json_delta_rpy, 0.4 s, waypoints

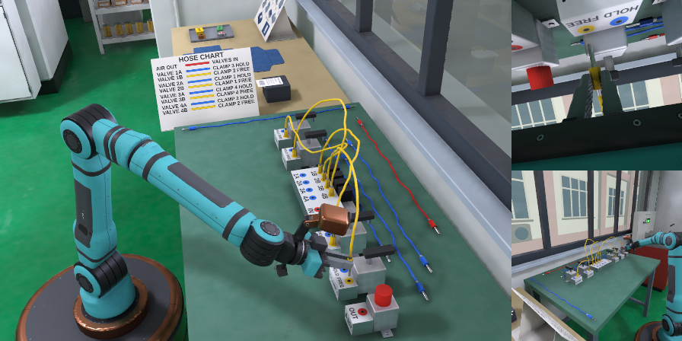R 897 -74 112, 78 43 -46, -49 87 -1, 13. Base. Camera 1058 -992 1001, -32 77 -55, 94 34 -7

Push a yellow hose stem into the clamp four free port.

{"arm": {"position": {"x": 0.1, "y": 0.0, "z": -5.3}, "rotation": {"roll": 0.1, "pitch": 0.0, "yaw": -0.1}, "grip": 0.00}, "base": {"forward": 0.3, "left": -0.6, "turn_left": 0.0}}
